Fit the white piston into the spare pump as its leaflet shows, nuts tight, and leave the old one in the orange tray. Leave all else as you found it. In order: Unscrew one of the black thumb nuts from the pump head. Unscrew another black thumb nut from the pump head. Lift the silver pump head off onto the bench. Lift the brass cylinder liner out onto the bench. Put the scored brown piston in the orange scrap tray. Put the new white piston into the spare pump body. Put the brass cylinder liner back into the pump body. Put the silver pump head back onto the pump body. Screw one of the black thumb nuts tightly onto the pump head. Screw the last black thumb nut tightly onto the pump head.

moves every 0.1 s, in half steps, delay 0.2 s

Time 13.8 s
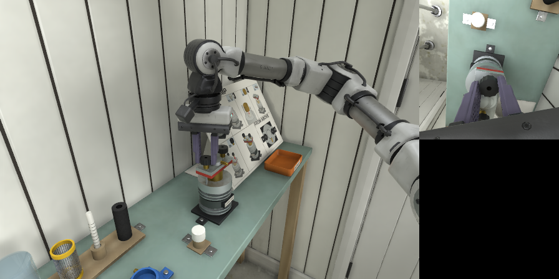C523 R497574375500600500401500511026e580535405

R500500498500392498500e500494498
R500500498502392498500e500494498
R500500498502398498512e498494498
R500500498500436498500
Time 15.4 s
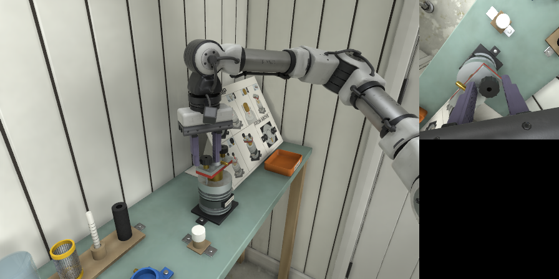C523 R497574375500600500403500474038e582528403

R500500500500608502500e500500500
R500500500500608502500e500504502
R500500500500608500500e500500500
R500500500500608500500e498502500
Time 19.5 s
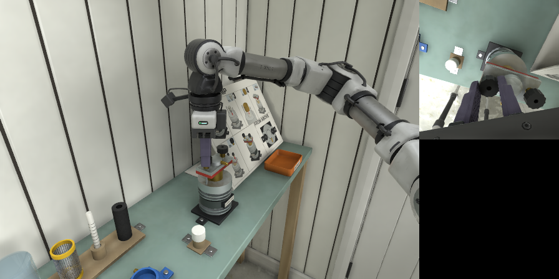C523 R497574375500600500496500600027e580536405

R500498498502390500500e498500500
R500498498502392500500e500494498
R500498498502392500500
R500498498502390500500e500494498
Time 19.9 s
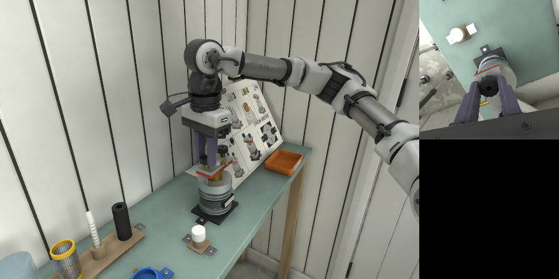C523 R497574375500600500424500565027e580536405

R500498498500390500500e500494498
R500498498500392500500e500494498
R500498498500392500500e500498500
R500498498502390500500e498500500
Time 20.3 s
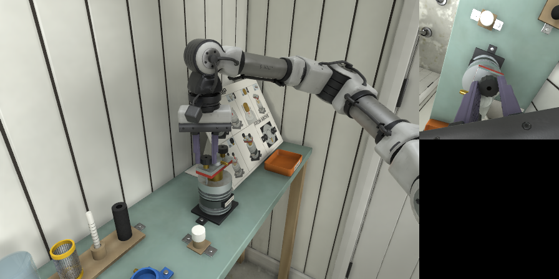C523 R497574375500600500401500490027e580535405

R500498498502390498500e500494498
R500498498500398498511
R500498498500438498500
R502498498500478500500
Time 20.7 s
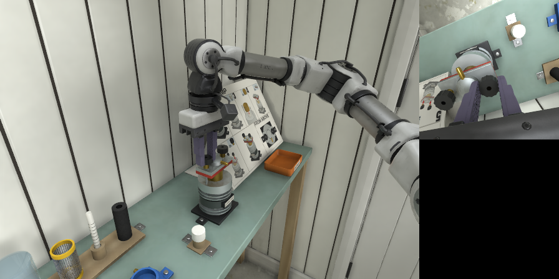C523 R497574375500600500439500421026e580535405

hold
hold
R500502500500500498500
hold
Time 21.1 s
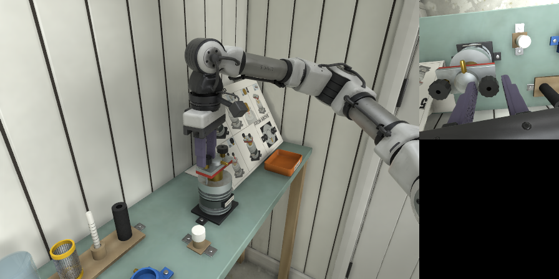C523 R497573374499600500455500411038e579537406

R500500500
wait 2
R500500500500546500500
R500500500500592500500
R500500500500608500500e514458488
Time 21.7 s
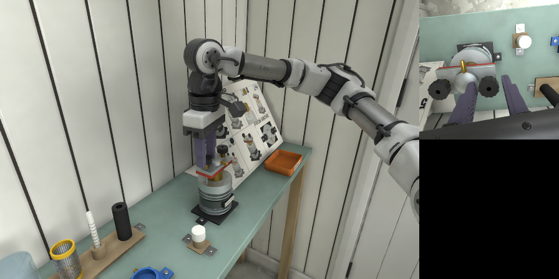C523 R497574375500600500455500411038e579537405

R500500500500608500500
R500500500500608502500
R500500500500608502500e507486495
R500500500500608500500e502494498
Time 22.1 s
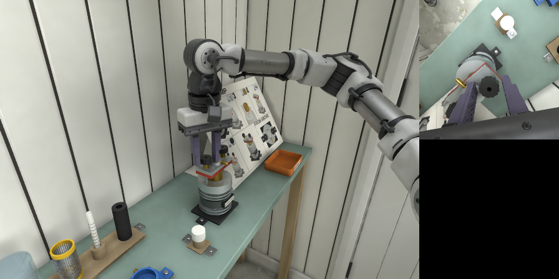C523 R497574375501600500406501465038e581529403

R500500500500608500500e498506502
R500500500500608502500e502496498
R500500500500608502500e500506502
R500500500500608500500e500500500
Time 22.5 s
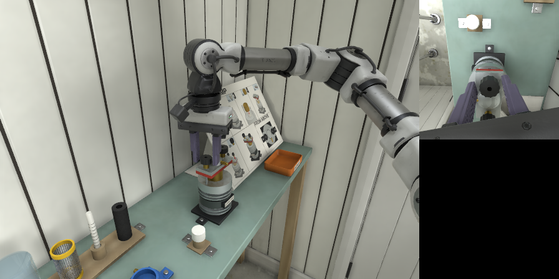C523 R497574375500600500410500544038e582527402

R500500500500608500500e498506502
R500500500500610500500e502498500
R500500500500610502500e500504502
R500500500500608502500e502496498
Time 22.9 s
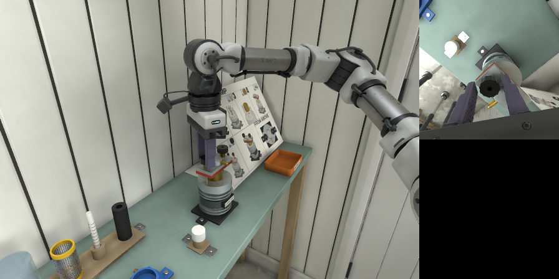C523 R497573375500600500470500595038e582527402

R500500500500608500500e500500500
R500500500500608500500e500496498
R500500500500608500500e500500500
R500500500500608500500e500498500
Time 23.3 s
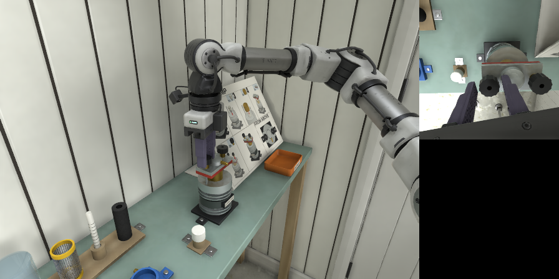C523 R497573375500600500549500587038e582527402

R500500500500608500500e500502502
R500500500500610500500e500500500
R500500500500610502500e500502500
R500500500500608502500e502500500
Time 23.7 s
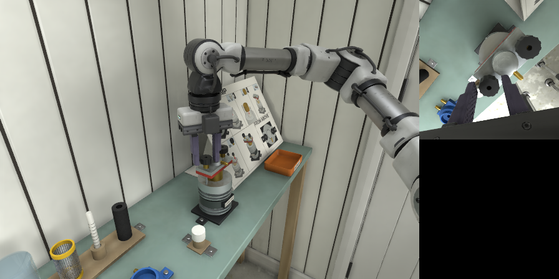C523 R497574375500600500597500525038e582526402

R500500500500600500500
R500500500500564500500
hold
hold
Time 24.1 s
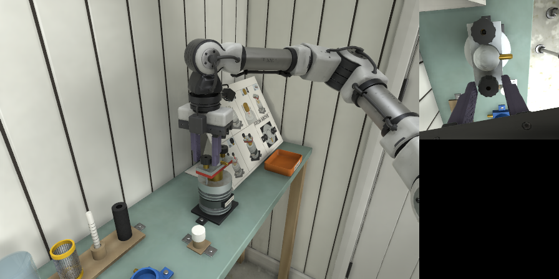C523 R497574375500600500585500448038e583525402

R500500500500500500478
R500500500
hold
hold
hold
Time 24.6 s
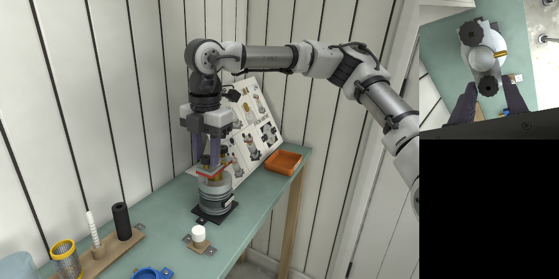C523 R497573375500600501579501439038e583524401

hold
R500500498498492500500
R500500498500454498500
R500498500500414498500e488536514
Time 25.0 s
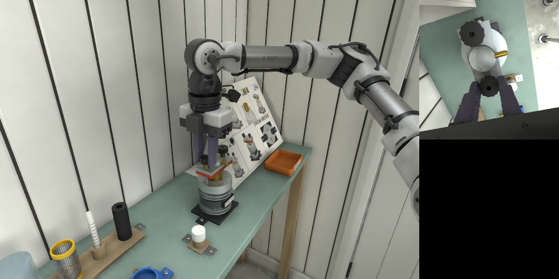C523 R497573375500600501579501439027e583524401

R500498500500394500500
R500498500500390500500
R500498500500392498500
R500498500500392498500
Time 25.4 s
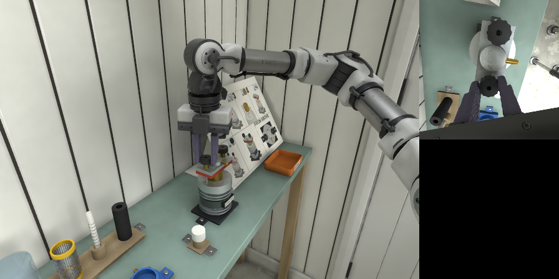C523 R497574375500600501599500488027e581530404

R500498500500392498500e496508501
R500496500500392498500
R500496500500392498500e500492498
R500496500500390498500
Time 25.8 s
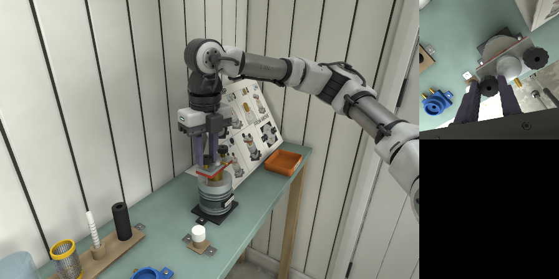C523 R497574375500600500577500564027e580535405

R500496500502392500500e500494498
R500496500502392500500e501490496
R500496500502392500500e498496498
R500496498502390500500e500492498
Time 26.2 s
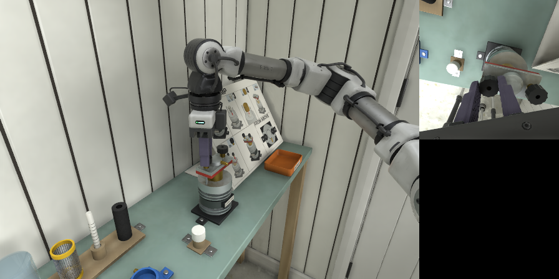C523 R497574375500600500506500600027e580536405

R500496498502390500500
R500496498502392500500e500494498
R500494498502392500500e498494498
R500494498502390500500e502494498
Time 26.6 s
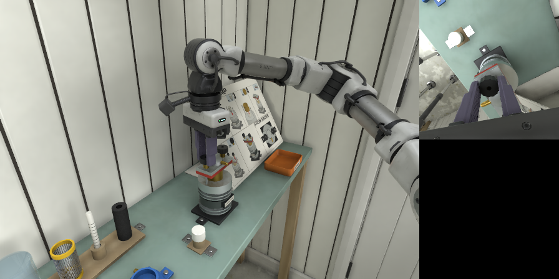C523 R497573375500600500431500573027e579536405

R500494498500390500500e500496498
R500494498500392500500e498500500
R500494498502392500500e500494498
R500494498502392500500
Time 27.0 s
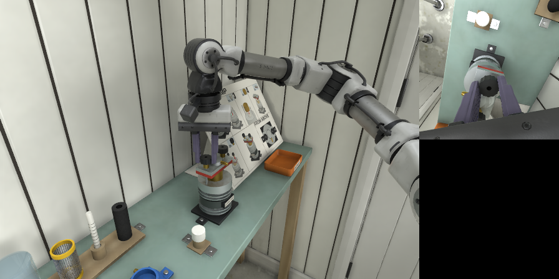C523 R497573375500600500400500500027e580535405

R500494498500392500500e500492498
R500500500500398498500
R500500500500436498500e498500500
hold
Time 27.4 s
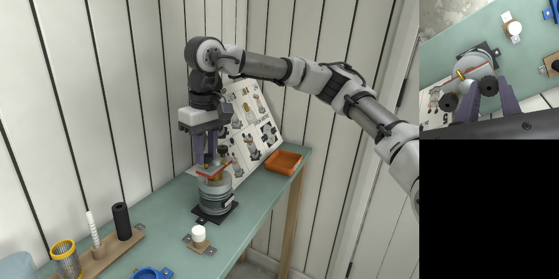C523 R497573375500600500431500428027e579535405

R502500500500496500500
hold
hold
R493476495
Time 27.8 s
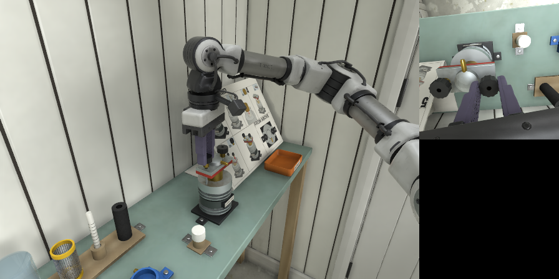C523 R497573375500600500455500411027e579535405

R480456487
R450472470
R427506459
R424542458500498500500
